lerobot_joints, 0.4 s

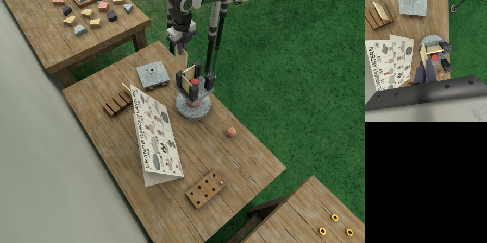R joints -74 108 72 97 -111 -104 88, 687 175 395, 1 -1 -100, -89 46 -1, 5. Torso joints 631. Base. Camera 1306 448 1042, -42 -18 -89, -40 92 0
{"j1.pos": -73.6, "j2.pos": 108.3, "j3.pos": 72.1, "j4.pos": 97.0, "j5.pos": -111.2, "j6.pos": -104.1, "j7.pos": 88.4, "grip.pos": 4, "t1.pos": 631.3, "forward.pos": 0.0, "left.pos": 0.0, "turn_left.pos": 0.0}

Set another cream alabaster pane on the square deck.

{"j1.pos": -83.2, "j2.pos": 106.9, "j3.pos": 71.6, "j4.pos": 95.9, "j5.pos": -109.4, "j6.pos": -105.4, "j7.pos": 100.7, "grip.pos": 0, "t1.pos": 631.5, "forward.pos": 0.0, "left.pos": 0.0, "turn_left.pos": 0.0}
